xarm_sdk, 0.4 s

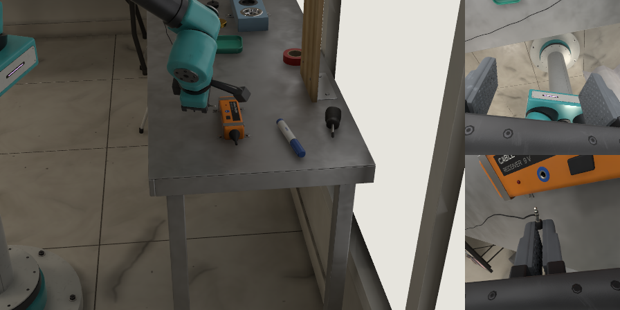R 688 -10 42, -12 55 -83, 11 -82 -56, 6. L 558 242 326, 0 0 -100, 0 -100 0, 94. Camera 1136 -1295 801, -23 80 -55, 96 28 0
right.set_servo_cartesian([687.9, -10.0, 42.5, -145.9, 2.3, 9.1])
right.set_gripper_position(52)
left.set_servo_cartesian([557.5, 242.2, 326.4, 179.9, 0.0, -0.1])
left.set_gripper_position(850)

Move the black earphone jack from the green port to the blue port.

right.set_servo_cartesian([693.3, -7.8, 56.7, -136.7, 12.6, -1.5])
right.set_gripper_position(0)
